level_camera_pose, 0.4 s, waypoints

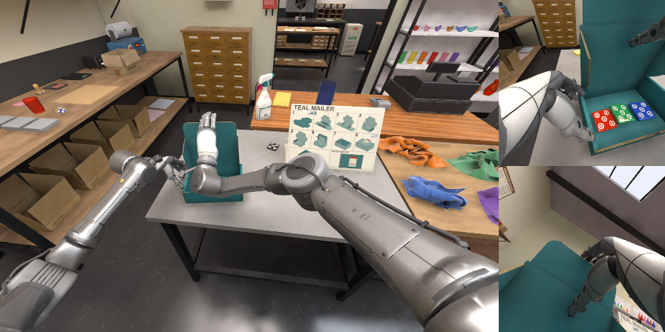R -157 412 648, 0 28 96, 0 -96 28, 104, tips 9 -10 133, 25 112 135, 7 113 135, -12 113 131. L -270 577 562, 54 84 1, 11 -6 -99, 78, tips 11 -3 135, 27 -98 136, 6 -96 135, -11 -103 132. Base. Head 3 42. Camera 665, 0 68 74, 100 0 0
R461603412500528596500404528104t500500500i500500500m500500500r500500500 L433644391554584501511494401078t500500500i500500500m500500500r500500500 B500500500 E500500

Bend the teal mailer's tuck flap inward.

Rt500501499m500501500 L433647391553585500512493401083t499501499i498496500m500495500
